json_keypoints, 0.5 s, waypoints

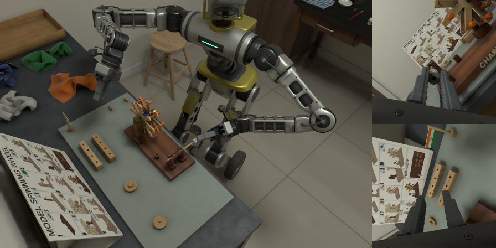R 531 -199 204, 64 0 -76, -73 -32 -61, 28. L 397 151 86, 89 -44 13, -11 -48 -87, 18. Base. Camera 944 473 938, -52 -36 -77, -59 81 2
{"right": {"points": [453.5, -198.8, 296.2, 548.1, -191.5, 219.0, 513.4, -206.8, 189.9]}, "left": {"points": [290.5, 204.3, 70.7, 395.1, 142.5, 70.0, 399.3, 160.5, 102.6]}, "base": [0.0, 0.0, 0.000]}

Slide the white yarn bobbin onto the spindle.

{"right": {"points": [453.7, -198.7, 296.0, 548.3, -191.4, 218.7, 513.6, -206.7, 189.6]}, "left": {"points": [300.2, 202.1, 70.7, 405.8, 144.6, 77.6, 408.0, 154.2, 95.0]}}
